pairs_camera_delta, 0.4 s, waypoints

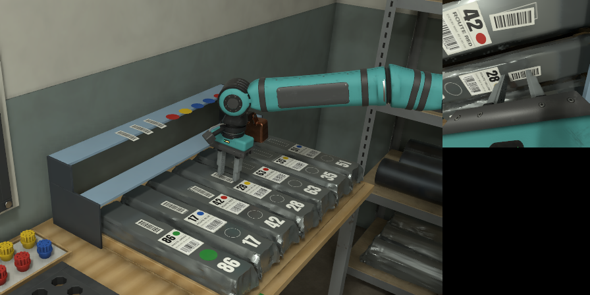R 20 71 1453, -8 89 45, -82 -32 48, 40. Camera 782, 5 -90 -43

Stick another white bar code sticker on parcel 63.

position x=-135 y=-79 z=-64 rotation rx=+17.0 ry=-9.6 rz=+22.1 grip=-11
